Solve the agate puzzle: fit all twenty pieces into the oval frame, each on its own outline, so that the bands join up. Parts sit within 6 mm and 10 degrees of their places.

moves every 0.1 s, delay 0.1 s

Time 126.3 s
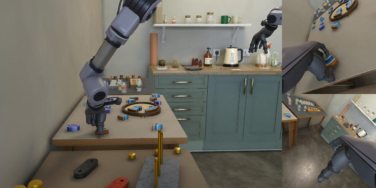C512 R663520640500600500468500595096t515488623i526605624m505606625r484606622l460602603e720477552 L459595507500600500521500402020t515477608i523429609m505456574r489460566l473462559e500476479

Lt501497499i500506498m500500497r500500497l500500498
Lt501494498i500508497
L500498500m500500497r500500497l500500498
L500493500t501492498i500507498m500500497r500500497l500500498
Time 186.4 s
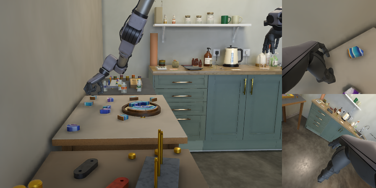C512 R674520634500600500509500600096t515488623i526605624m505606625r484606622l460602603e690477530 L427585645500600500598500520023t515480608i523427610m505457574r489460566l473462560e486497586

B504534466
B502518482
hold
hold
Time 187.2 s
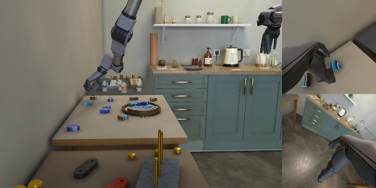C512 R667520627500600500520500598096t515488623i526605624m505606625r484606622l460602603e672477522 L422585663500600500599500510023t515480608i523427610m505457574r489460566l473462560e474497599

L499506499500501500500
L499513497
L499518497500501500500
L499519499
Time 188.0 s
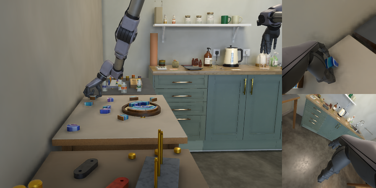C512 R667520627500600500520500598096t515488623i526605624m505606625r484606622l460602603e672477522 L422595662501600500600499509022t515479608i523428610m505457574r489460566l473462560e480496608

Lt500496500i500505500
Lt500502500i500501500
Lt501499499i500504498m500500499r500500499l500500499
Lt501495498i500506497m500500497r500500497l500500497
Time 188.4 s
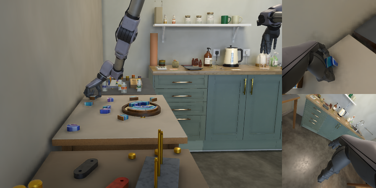C512 R667520627500600500520500598096t515488623i526605624m505606625r484606622l460602603e672477522 L422595662500600500600500509018t515477609i523432610m505457574r489460566l473462560e480496609

Lt501493498i500507497
L500498500t500492498i499508498m500500497r500500497
L500492501t501492498m500500497r500500497l500500498
L500486500500501500500m500500497l500500498
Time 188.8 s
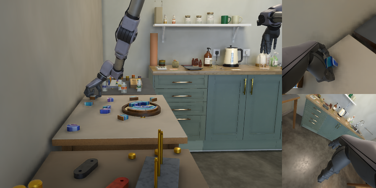C512 R667520627500600500520500598096t515488623i526605624m505606625r484606622l460602603e672477522 L422594662500600500600500509016t515476608i523433609m505457571r489460563l473462557e480496609

L503481497500506500500t501491498i499508497m500500497r500500497l500500498
L509478494500513500500m500500497r500499497l500500498
L518481490500522500500
L524486489500529500500t502492497m500500497r500499497l500499498
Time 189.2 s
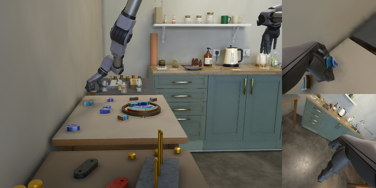C512 R667520627500600500520500598096t515488623i526605624m505606625r484606622l460602603e672477522 L425586660500600500600500494015t514475609i523433610m505457567r488459559l473462554e474497594

L527493487500533499500
L528497486500536499500
L529500485501537499500m500499498r500499499l500499498
L529501485501536499500
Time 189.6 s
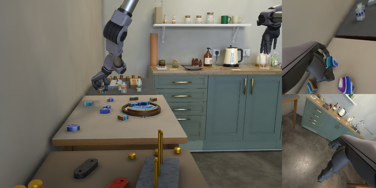C512 R667520627500600500520500598096t515488623i526605624m505606625r484606622l460602603e672477522 L437583655500600499585500447015t515475608i523433610m505457564r488459556l473461553e469495573

L528500485500536499500
L529500485500537500500
L528500485501536499500
L528501485501536499500
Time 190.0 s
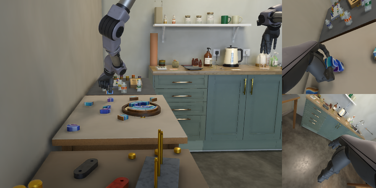C512 R667520627500600500520500598096t515488623i526605624m505606625r484606622l460602603e672477522 L450583648499600499544499410016t515475608i523433610m505456563r488458556l472460551e466491559

L526500486500535499500
L526500486500534499500
L525500486500533499500
L525500485500533499500
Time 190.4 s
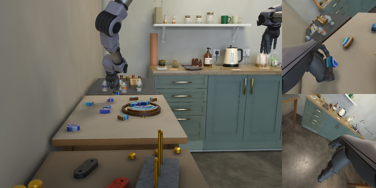C512 R667520627500600500520500598096t515488623i526605624m505606625r484606622l460602603e672477522 L461583642499600499494499400016t515475608i523433610m505456563r488458556l472460551e464487553

L525500486500534500500
L526500485500535500500
L527500485500536499500
L527500484500536499500
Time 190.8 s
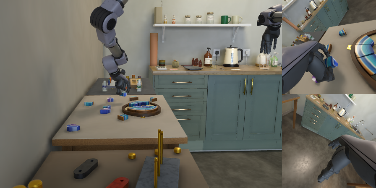C512 R667520627500600500520500598096t515488623i526605624m505606625r484606622l460602603e672477522 L472583635498600500446499416016t515475608i523433610m505456563r488458556l472460551e459483553

L528499484499537499500
L527499484499537499500
L526500485499536499500
L526501484499536499500
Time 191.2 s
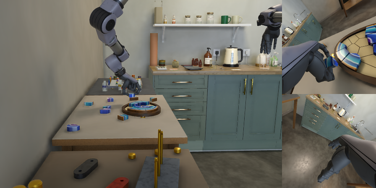C512 R667520627500600500520500598096t515488623i526605624m505606625r484606622l460602603e672477522 L485583628499600500410499457016t515475608i523433610m505456563r488458556l472460551e457484556

L527501484500537499500
L526500484500536500500
L525500484499537500500
L525501484499537500500
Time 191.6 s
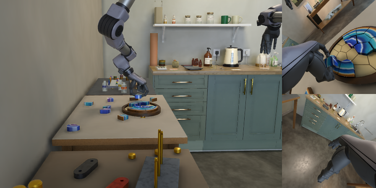C512 R667520627500600500520500598096t515488623i526605624m505606625r484606622l460602603e672477522 L498583619500600501402499518016t515475608i523433610m505456563r488458556l472460551e469493558

L525501484499536500500
L526502483499536500500
L524504484499535500500
L522506485499533501500
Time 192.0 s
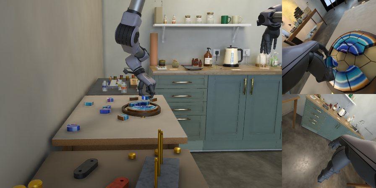C512 R667520627500600500520500598096t515488623i526605624m505606625r484606622l460602603e672477522 L507583613500600501421500561016t515475608i523433610m505456563r488458556l472460551e483499559

L519507489499526501500
L514509492499518501500
L507507496500511501500
L503503499500504500500
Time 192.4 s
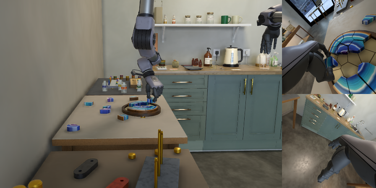C512 R667520627500600500520500598096t515488623i526605624m505606625r484606622l460602603e672477522 L514587608500600501448500585016t515475608i523433610m505456563r488458556l472460551e504503560

hold
hold
Li499509496m500499500r500499500l500499500
L500501500
L499502501500499500500
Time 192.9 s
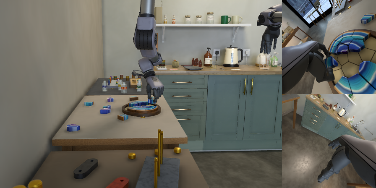C512 R667520627500600500520500598096t515488623i526605624m505606625r484606622l460602603e672477522 L514587608500600500448500585016t515475608i523433610m505455563r488458556l472460551e504503560

L498504501
L499505500
L500505500
L501505500
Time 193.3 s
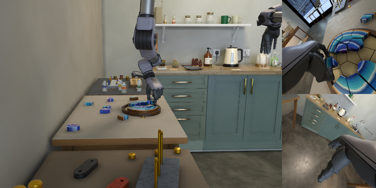C512 R667520627500600500520500598096t515488623i526605624m505606625r484606622l460602603e672477522 L514589608500600500447500585016t515475608i523433610m505455563r488457556l472460551e504504561

L500505500
L500505500
L500506500
L500506500
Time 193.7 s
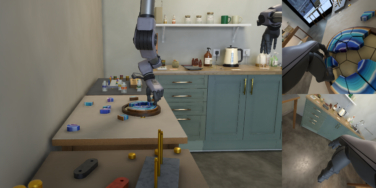C512 R667520627500600500520500598096t515488623i526605624m505606625r484606622l460602603e672477522 L514591608500600500447500585016t515475608i523433610m505455563r488457556l472460551e504504562

L500503500
L500501500
hold
hold
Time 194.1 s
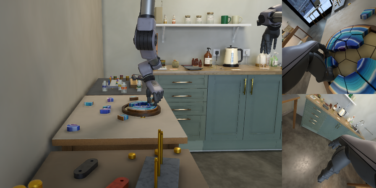C512 R667520627500600500520500598096t515488623i526605624m505606625r484606622l460602603e672477522 L514593608500600500447500585016t515475608i523433610m505455563r488457556l472460551e504504563

Lt502493498
L500500500t501496499i500504498
L500501500t499500500i500500501
Lt500501500i500499500
hold
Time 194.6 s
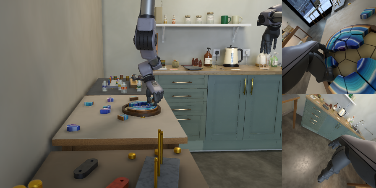C512 R667520627500600500520500598096t515488623i526605624m505606625r484606622l460602603e672477522 L514593608500600500447500585018t515476609i523432610m505455563r488457556l472460551e504504563

Lt500501500i500499500
Lt500502500i500498500
L500499500t500504500i500496500
L500498500t500505500
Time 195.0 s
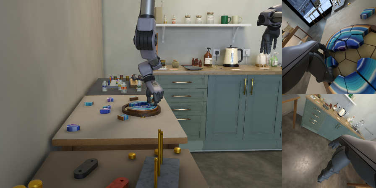C512 R667520627500600500520500598096t515488623i526605624m505606625r484606622l460602603e672477522 L514593608500600500447500585020t515478608i523430610m505455563r488457556l472460551e504504563

L500495500t500502500i500498500
L500491502t500501500
L500487510500498500500t500501500i500497500m500501505r500502504l500502504
L501486522500496500500m500502507r500503506l501503505
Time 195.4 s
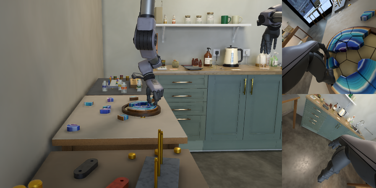C512 R667520627500600500520500598096t515488623i526605624m505606625r484606622l460602603e672477522 L514590609500600500447500585025t515481608i523428610m505455563r488457556l472460551e504504562

L502488537500493500500m500502507r500503507l501502506
L503491548500490500500t501500500m500500506r500501506l500501505
L503495557500489500500m500500505r500500504
L503499558500489500500l500500502
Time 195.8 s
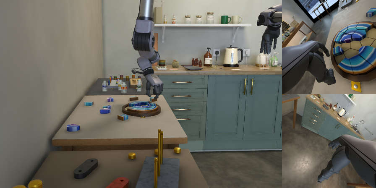C512 R667520627500600500520500598096t515488623i526605624m505606625r484606622l460602603e672477522 L515585626500600500437500578026t515482608i523425610m505457572r489460564l473462558e502505572

L503501555500490500500r500500501
L503502548500491500500r500500501
L502503536500493500500
L501504523501495500500
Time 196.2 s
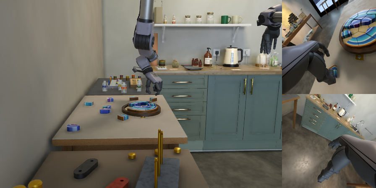C512 R667520627500600500520500598096t515488623i526605624m505606625r484606622l460602603e672477522 L516586649500600500426500568026t516482608i523425610m505457574r489460566l473462559e502505594

L501503510
L501501503
hold
L500500500
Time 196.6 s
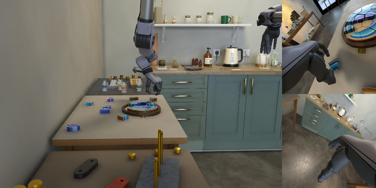C512 R667520627500600500520500598096t515488623i526605624m505606625r484606622l460602603e672477522 L516587653500600500424500565026t516482608i523425610m505457574r489460566l473462559e502504601

hold
hold
L500500499
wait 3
L500505500
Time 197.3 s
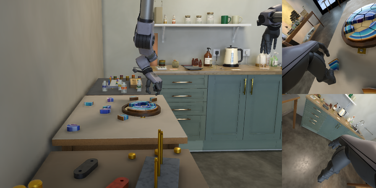C512 R667520627500600500520500598096t515488623i526605624m505606625r484606622l460602603e672477522 L516587653500600500424500565026t516482608i523425610m505457574r489460566l473462559e502504600

L499511500
L500514500
L500514500
L500512500
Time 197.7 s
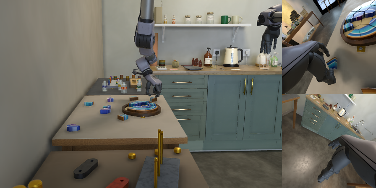C512 R667520627500600500520500598096t515488623i526605624m505606625r484606622l460602603e672477522 L516591653500600500424500565026t516482608i523425610m505457574r489460566l473462559e503503603

L500508500t500497500i500502500
L500505500t500494500i500506500
hold
Li500506500
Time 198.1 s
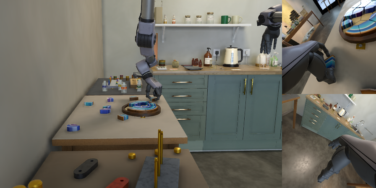C512 R667520627500600500520500598096t515488623i526605624m505606625r484606622l460602603e672477522 L516595653500600500424500565023t516480608i523427610m505457574r489460566l473462559e505503606

Lt500501500i500501499
Lt500499499i500504498m500500499r500500499
Lt501495498i500506497m500500497r500500497l500500497
Lt501493498i500508497
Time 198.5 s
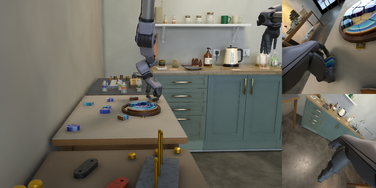C512 R667520627500600500520500598096t515488623i526605624m505606625r484606622l460602603e672477522 L516595653500600500424500565020t515478609i523430610m505457574r489460566l473462559e505503606

L500498500m500500497r500500497
L500493500t501492498i500508497m500500497r500500497l500500498
L499487499t501491498m500500497l500500498
L499481492499497500500m500500497r500500497l500500498
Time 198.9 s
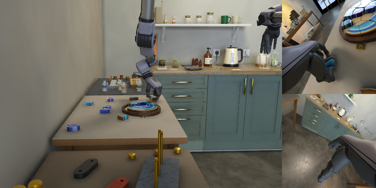C512 R667520627500600500520500598096t515488623i526605624m505606625r484606622l460602603e672477522 L516593653500600501424499565018t515477608i523432609m505457570r489460562l473462556e504503605

L500478484499492500500m500500497r500500497l500499498
L500481472500487500500
L499486464500483500500m500500497r500499497l500499498
L499493458500481499500
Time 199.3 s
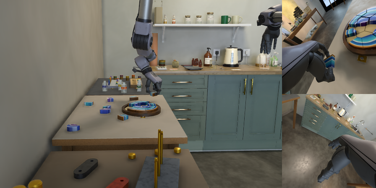C512 R667520627500600500520500598096t515488623i526605624m505606625r484606622l460602603e672477522 L516584644499600500416499554018t515477608i523432609m505457566r489460558l473461553e496505584

L500497456500480499500
L499500456500479499500m500499498r500499499l500499499
L499500456500479500500
L499500456500480500500
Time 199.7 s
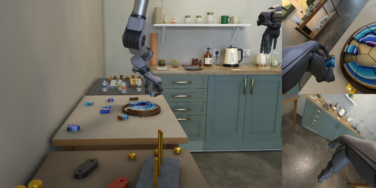C512 R667520627500600500520500598096t515488623i526605624m505606625r484606622l460602603e672477522 L516583625500600500403500526018t515477608i523432609m505456564r488458556l472461552e488501560

L500500456500479499500
L499501459500480499500
L499501465500483500500
L500503473500488500500
